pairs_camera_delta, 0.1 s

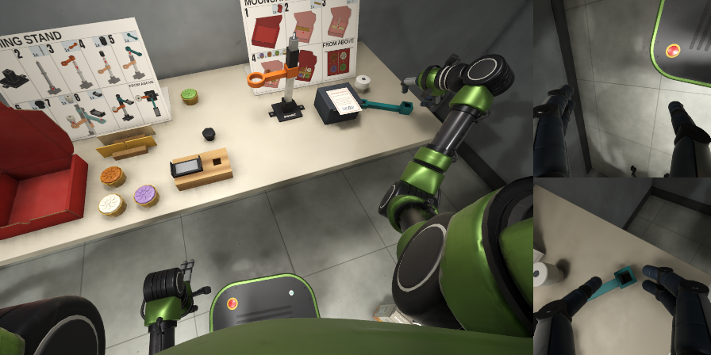R 495 -272 749, 21 -2 98, 83 53 -16, 55, tips 0 -37 145, 12 36 146, -12 35 146. L -254 366 763, -8 14 99, 19 97 -13, 126, tips 0 75 145, 12 -74 147, -12 -74 147. Camera 1406, 0 -51 -86

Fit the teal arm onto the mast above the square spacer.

R: position x=-4 y=-2 z=+3 rotation rx=+0.9 ry=+10.2 rz=+11.4 grip=+1 thumb thumb_x=+0 thumb_y=+0 thumb_z=+0 index index_x=+0 index_y=+0 index_z=+0 middle middle_x=+0 middle_y=+0 middle_z=+0 | L: position x=+0 y=+0 z=+0 rotation rx=+0.1 ry=+0.1 rz=+0.0 index index_x=+0 index_y=+0 index_z=+0 middle middle_x=+0 middle_y=+0 middle_z=+0
